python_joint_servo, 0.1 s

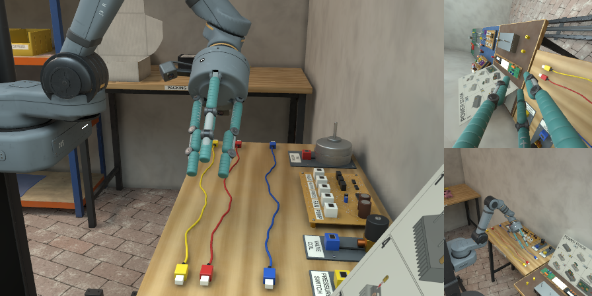R joints 13 -15 19 123 -84 76 -34, 499 -264 172, -4 -80 -59, -85 33 -40, 39. Torso joints 726. Base. Camera 567 -848 406, -7 94 -34, 100 8 1
arm.servo_j([0.235, -0.269, 0.334, 2.154, -1.469, 1.323, -0.586])
arm.gripper.move(0.039)
torso.move(0.726)
base.move(0.000, 0.000, 0.000)

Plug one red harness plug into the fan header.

arm.servo_j([0.233, -0.266, 0.318, 2.145, -1.463, 1.336, -0.616])
torso.move(0.701)
